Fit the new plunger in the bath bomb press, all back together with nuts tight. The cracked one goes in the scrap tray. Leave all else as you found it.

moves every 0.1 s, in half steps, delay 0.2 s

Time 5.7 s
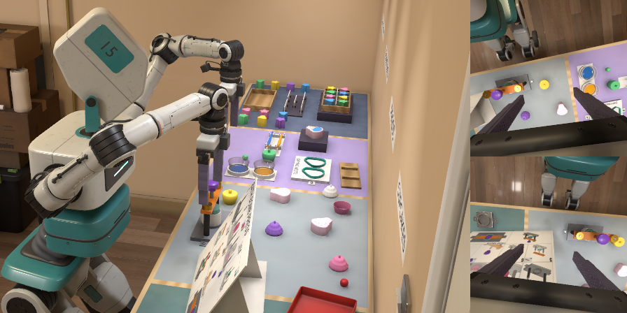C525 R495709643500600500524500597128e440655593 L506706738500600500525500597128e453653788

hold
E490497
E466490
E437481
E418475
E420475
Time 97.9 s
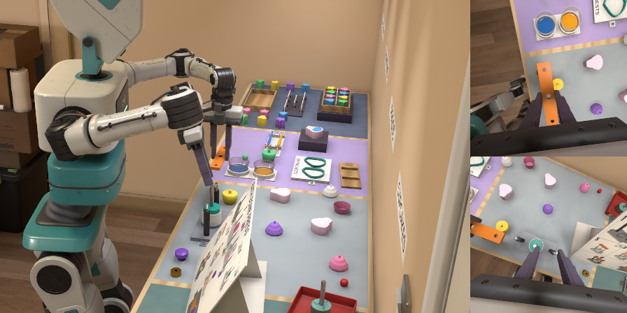C525 R491722674527596495518490402046e476641604 L499725727500600500598500480032e469667795

R456542385486418522500 L462472381498498500500
R456542385488418522500 L464476385
R456540385492418520500e412534393 L471498408e529490420
R458540389494420520500 L481524438
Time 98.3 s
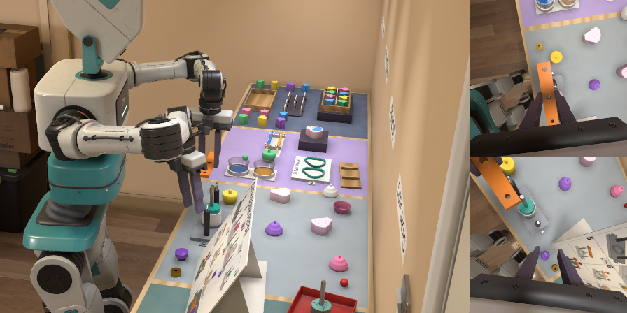C525 R481732649513599498573489432046e464649577 L490719700500600500598500481032e481664774

R465546407498432516500 L492538470
R475552428498448512500 L498538492
R487548460498470506500 L500522500
R496538488
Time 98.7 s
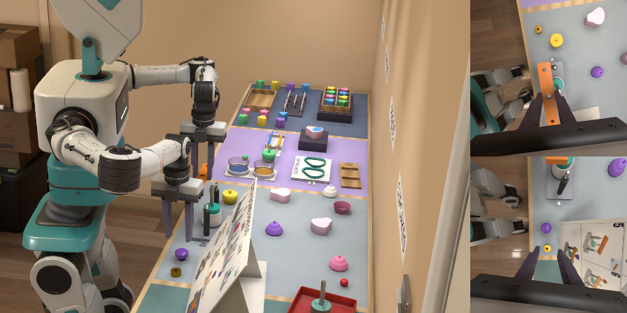C525 R473742628501600501597499477046e445658560 L488725692500600500598500481032e483667767

R500522500 L500500502
hold
hold
R500500500
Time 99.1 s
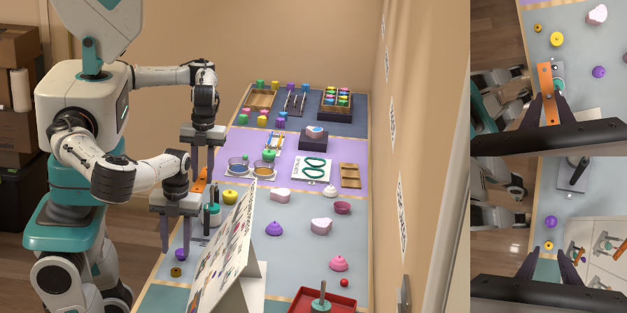C525 R473747626500600500598500481046e445660559 L487727692500600500598500481032e483667767

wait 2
L516500498
L530502494
L534504491
L532504492
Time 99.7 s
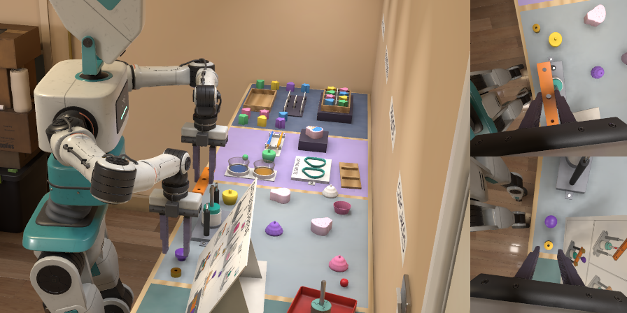C525 R473747626500600500598500481046e445660559 L491727691500600500598500481032e484667766

L518502496
hold
L500500500
hold
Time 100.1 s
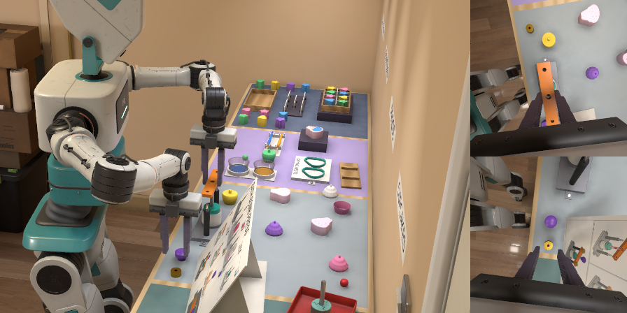C525 R473747626500600500598500481046e445660559 L495727690500600500598500481032e484668765

hold
L500500500
L500502500
L500506500
L500510500
L500510500
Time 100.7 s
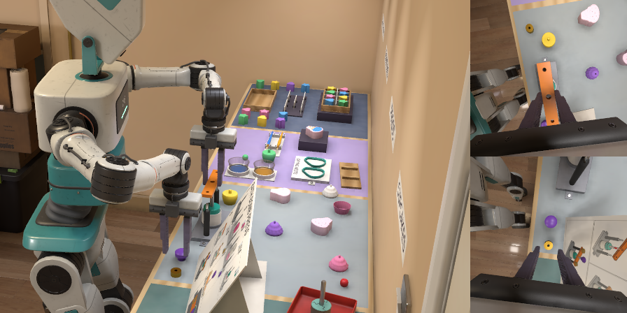C525 R473747626500600500598500481046e445660559 L495728690500600500598500481032e484668765

L500510500
L500510500
L500510500
L500510500
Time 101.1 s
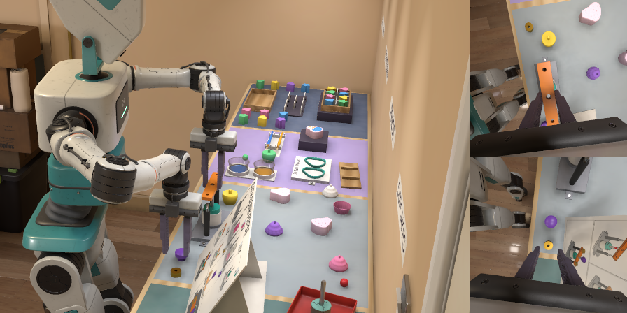C525 R473747626500600500598500481046e445660559 L495730690500600499598500481032e484669765

L500510500
L500510500
L500510500
L500510500
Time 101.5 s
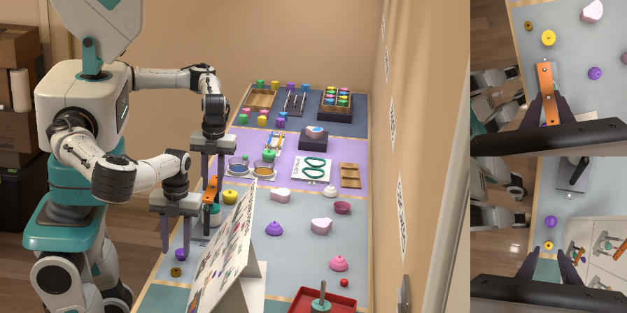C525 R473747626500600500598500481046e445660559 L495733690500600500598500481032e484671765

L500508500
L500508500
L500510500
L500510500
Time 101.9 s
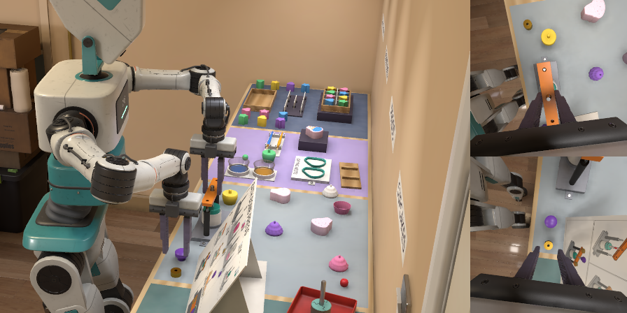C525 R473747626500600500598500481046e445660559 L495735690500600500598500481032e484672765

L500510500
L500510500
L500510500
L500510500
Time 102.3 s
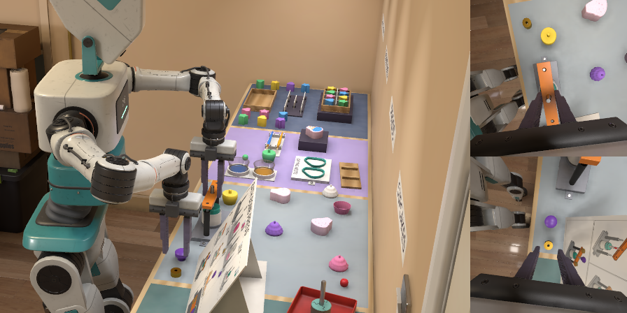C525 R473747626500600500598500481046e445660559 L495738690500600500598500481032e484673765

L498510500
L500510500
L500508500
L500504500
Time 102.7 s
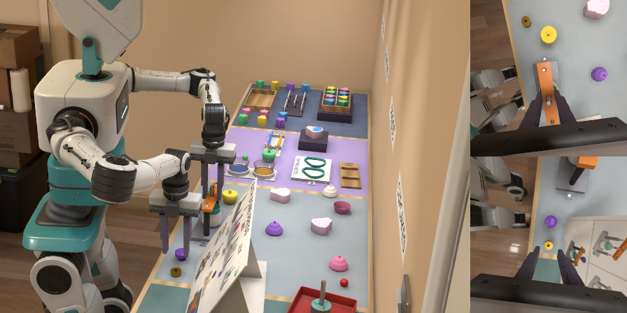C525 R473747626500600500598500481046e445660559 L495740690500600500598500481032e483675765

hold
hold
R500514500
R498530500
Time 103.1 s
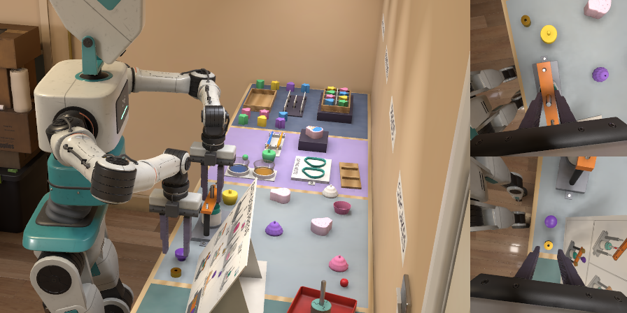C525 R473747626500600500598500481046e445660559 L495741690500600500598500481032e483675765

R498544500
R500552500
R500550498e514514510 L500500500
R500542500
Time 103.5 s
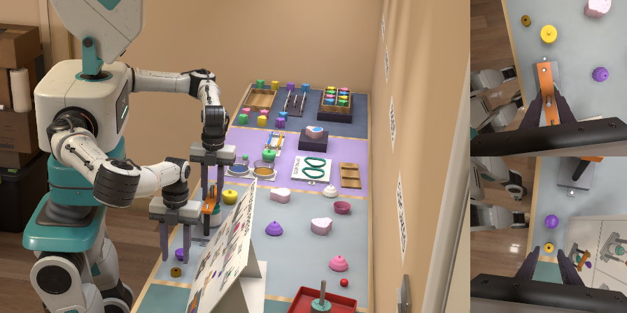C525 R472756626500600500598500481046e447664560 L495741690500600500598500481032e483675765

R500532500
R500524500
hold
R500502500
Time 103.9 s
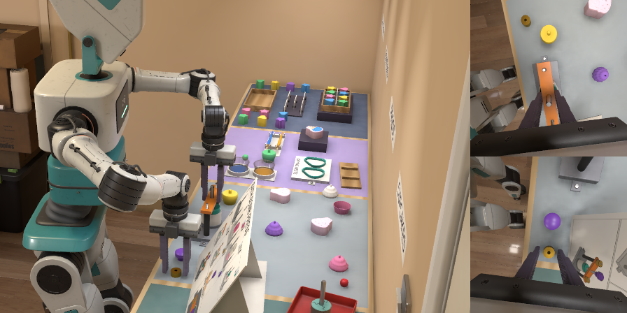C525 R472764626500600500598500481046e449666561 L495741690500600500598500481032e483675765

R500500500500500500460 L500500500500500500518
R500500500500500500460
R500500500500500500460
hold
R500500500500500500465
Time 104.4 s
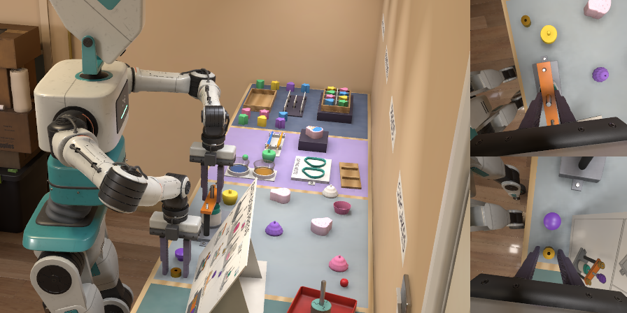C525 R472764626500600500598500481045e449666562 L495741690500600500598500481042e483675765

hold
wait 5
R500484500 L500484500
R500464500 L500464500500500500496
R500440500 L500440500e504460496
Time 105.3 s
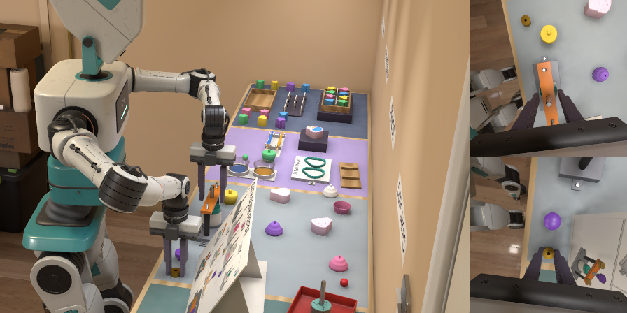C525 R472764626500600500598500481027e449666561 L495741690500600500598500481050e483674765

R500420500e482470492 L500428506500494500500
R500410502500498502500e482462490 L500446532500466500500
R502412508500488502500e490462496 L501478562500434502500
R510436528500456500500e518468516 L501508586500412502500
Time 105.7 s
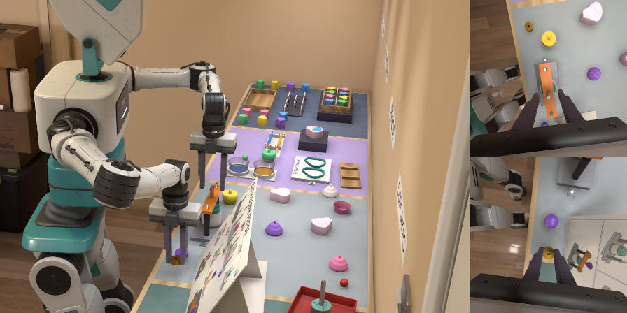C525 R473749626501600500598499482027e445660559 L495727691501600500599499487046e483666767

R521462550498422500500e553470537 L499522594500402502500
R525476560498402500500 L499526598502398500500
R527480564500396500500 L501526600502398500500
R525480564502396500500 L499526598500398502500
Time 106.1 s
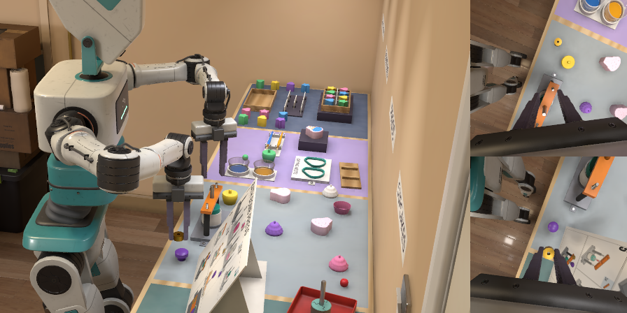C525 R476737634500600500597500524027e453653566 L495729710500600499586500552046e476668786

R525480564502396500500e549482553 L499526598500396502500
R525480564500396500500 L501526598502396500500
R527478564500396500500 L501528594502400500500
R525480562500396500500 L499536578502418500500
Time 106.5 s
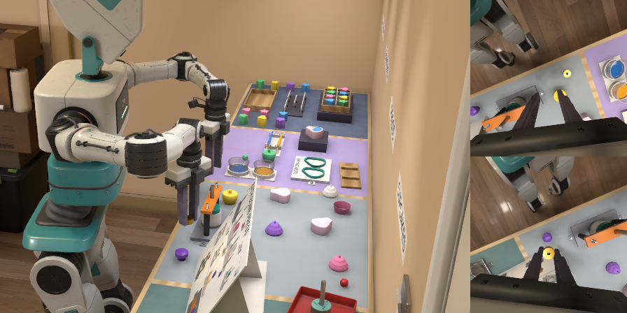C525 R481732648500600500551500586027e465650578 L495735732500600500523500597046e462671802

R527480562502396500500 L499544556500440500500
R527480562502396500500e533496560 L500544530500468500500
R527480564500394498500e531494562 L500536510
R527480564500394498500e527496558 L500520502
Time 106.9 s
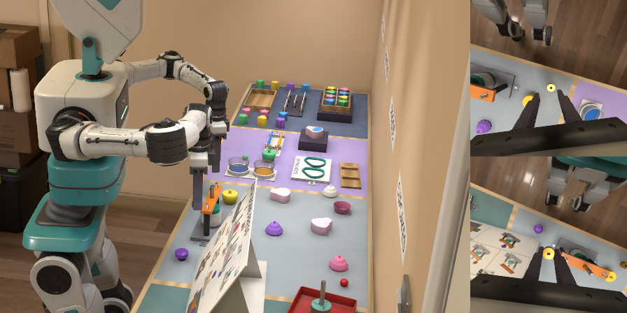C525 R487728662499600500474500597027e473650591 L495744748500600500468500595046e453674810

R523484560502400500500 L500506500502500500500
R519506548502422500500
R514532532500446498500 L500500498500500500500
R506542514500472498500
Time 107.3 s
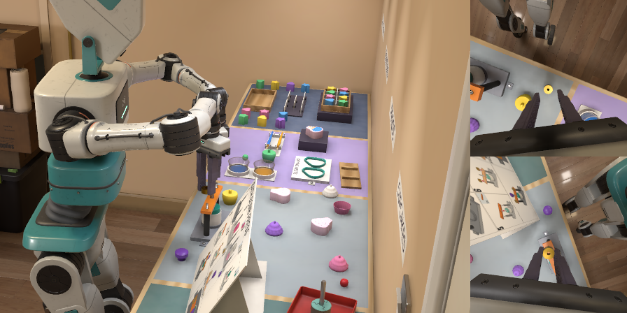C525 R492724675499600500415499552027e479651603 L495747748500600500466499594046e453675810

R502536504 L500500500
R500520500
hold
hold
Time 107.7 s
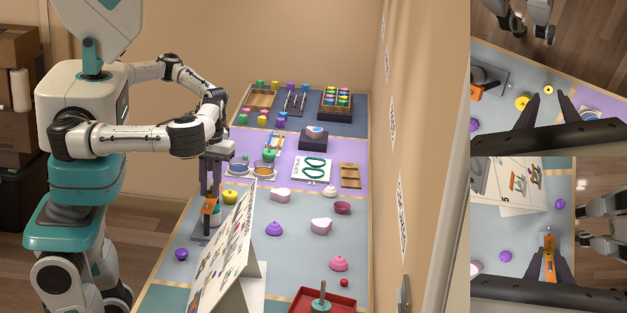C525 R494732678500600500407500536027e480655605 L495747748500600500467500594046e453675810

hold
hold
R494502484 L500514500
R490504472 L502530500
R492502476 L502544500
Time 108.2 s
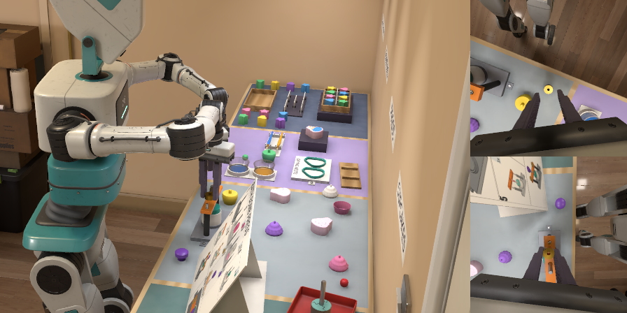C525 R493733677500600500407500536027e480655604 L495749748500600500467500594046e453676810

R494502486 L502552500
R498510496 L500550500e502514496
R500518500 L500542500e502506498
R500522500 L500532500e502510496
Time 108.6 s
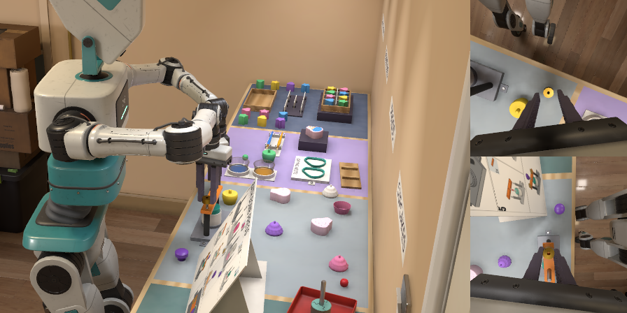C525 R492734674500600500407500536027e479656600 L496759748499600500467499594046e454679809

R500520500500508500500 L500522500e500510498
R500510500500548500500 L500512500
R498504500500592500500e500494502
R498504500500614500500
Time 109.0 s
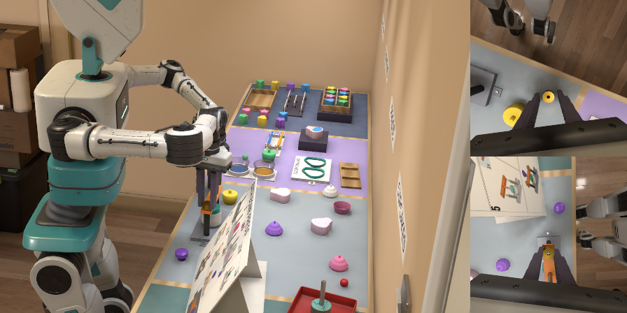C525 R492737674500600500414500550027e479658600 L496764748500600500467500594046e454681808

R498504500500618500500
R498504500500616500500e500494504
R498504500500616500500
R498504500500618500500
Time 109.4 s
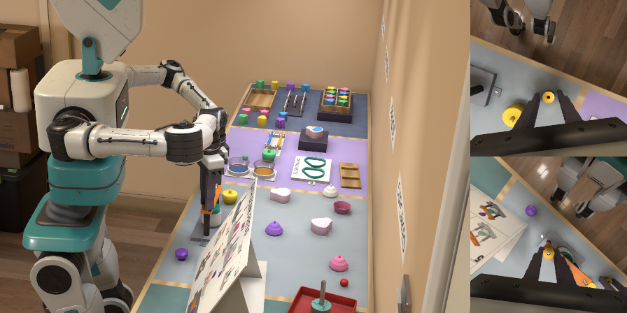C525 R492737674500600500482500598027e479656601 L496764748500600500467500594046e454681808

R498504500500618500500e500492504
R498504500500618500500
R498504500500618500500
R498504500500616500500e500492506
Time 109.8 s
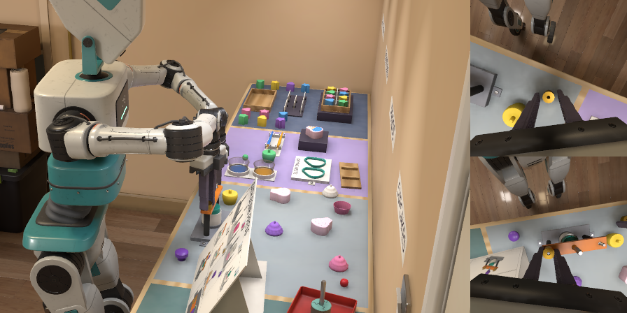C525 R492737673500600500565500576027e479655601 L496764748500600500467500594046e454681808

R498504502500616500500
R498504502500618500500
R498504502500618500500e500490508
R498504502500616500500
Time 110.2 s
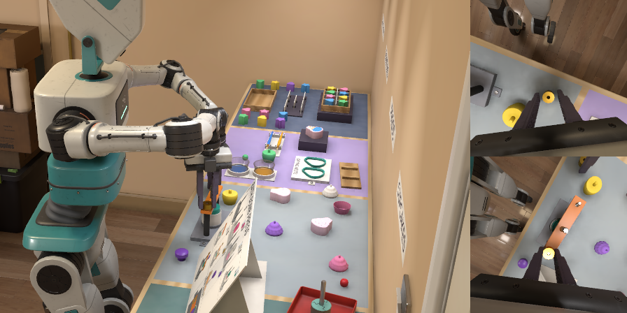C525 R492738673500600500600500497027e479653601 L496764748500600500467500594046e454681808

R500504502500616500500
R500504502500618500500e500490506
R500504500500618500500
R500504500500618500500e498486506
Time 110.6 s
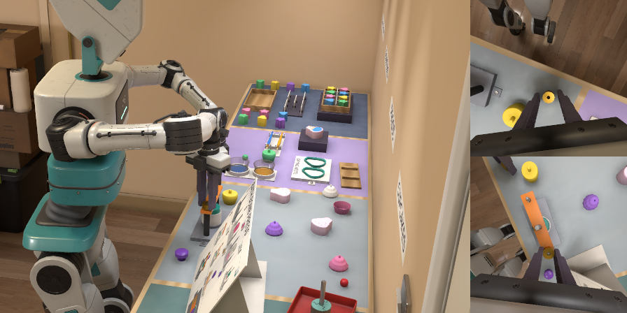C525 R492738673500600500561500421027e479650602 L496764748500600500467500594046e454681808

R500504500500618500500
R500504500500618500500
R500504500500616500500
R500504500500616500500e498482508 L500500500
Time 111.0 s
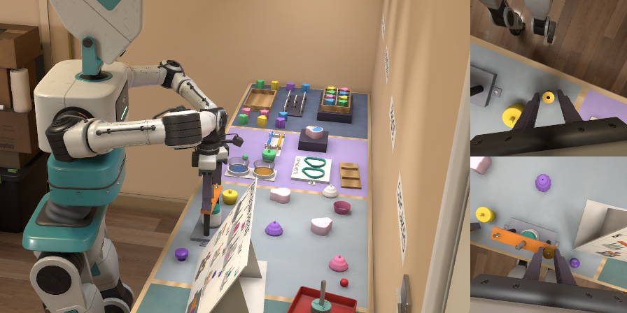C525 R492738674500600500477500403027e478648603 L496764748500600500467500594046e454681808

R500504500500618500500
R500504500500618500500
R500504500500610500510 L500500500500500500460
R500504500500568500500 L500500500500500500460
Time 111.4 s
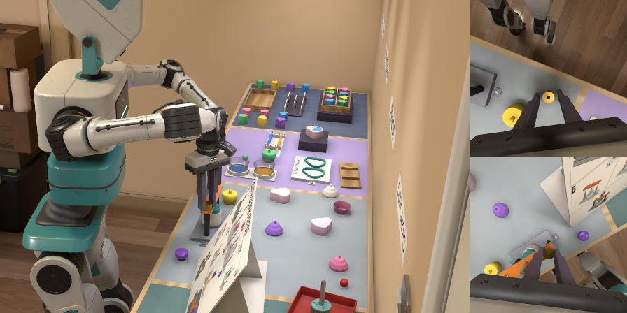C525 R492738674500600500410500456027e478644605 L496764748500600500467500594046e454681808

R500504500500524500500 L500500500500500500460
L500500500500500500460
hold
hold
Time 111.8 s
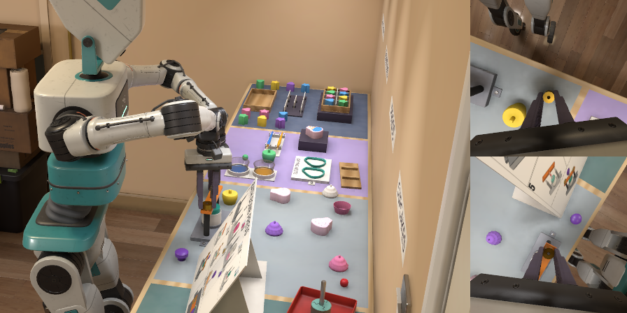C525 R492738674500600500401500485037e478643605 L496764748500600500467500594027e454681808

R498500500500492500500
R500498500500452500500
R500496500500410500500
R500496500500392500500e500506494
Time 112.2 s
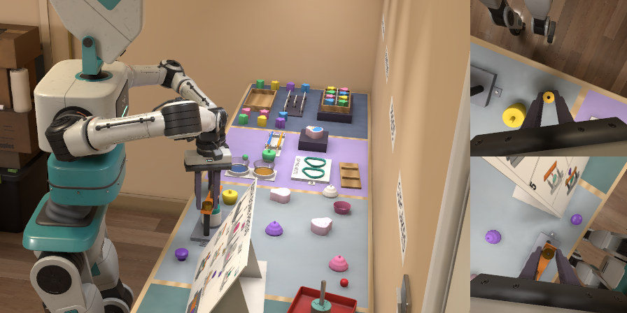C525 R492738674500600500405500469037e478644605 L496764748500600500467500594027e454681808

R500498500500388500500
R500500500500388500500
R500502500500388500500
R500500500500388500500
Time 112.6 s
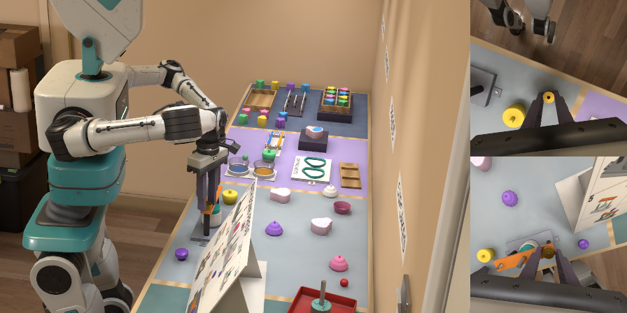C525 R492738674500600500459500409037e478647604 L496764748500600500467500594027e454681808

R500500500500388500500
R500500500500388500500e500506494
R500500500500388500500
R500500500500386500500
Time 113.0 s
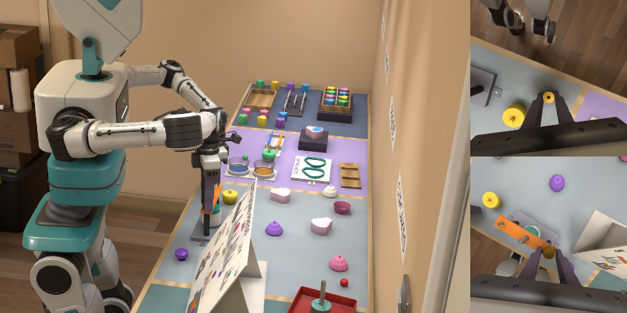C525 R492738674500600500542500409037e478649603 L496764748500600500467500594027e454681808

R500500500500388500500
R500500500500388500500
R500500500500388500500e500504496
R500500500500388502500
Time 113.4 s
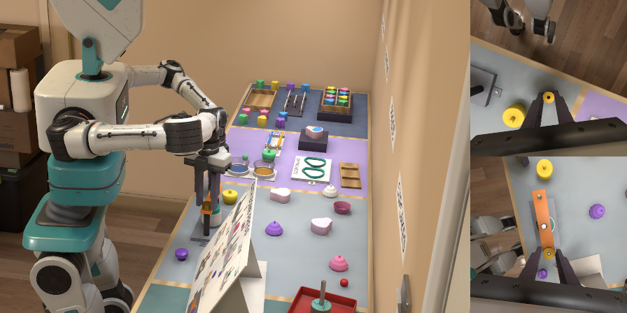C525 R492738674500600500596500472037e479652602 L496764748500600500467500594027e454681808

R500500500500388500500
R500502500500386500500
R500500500500386500500
R500500500500388500500e500502498
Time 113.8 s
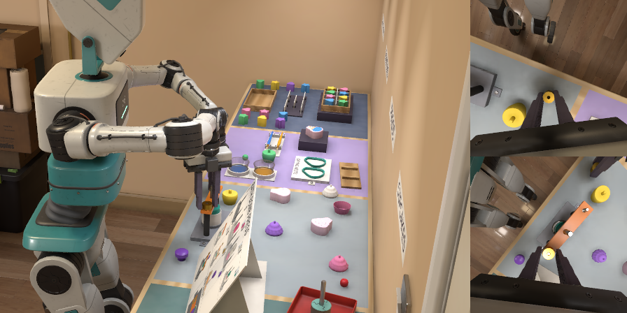C525 R492738674500600500584500555037e479654601 L496764748500600500467500594027e454681808

R500500500500388500500
R500500500500388500500
R500500500500396500463
R500500500500436500500
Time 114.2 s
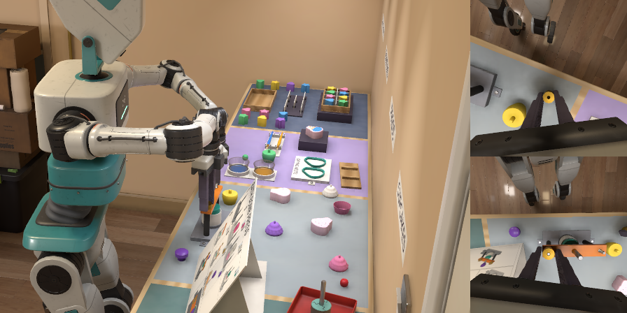C525 R492738674500600500514500599037e479656601 L496764748500600500467500594027e454681808

R500500500500478500500
hold
hold
R500500500500500500500
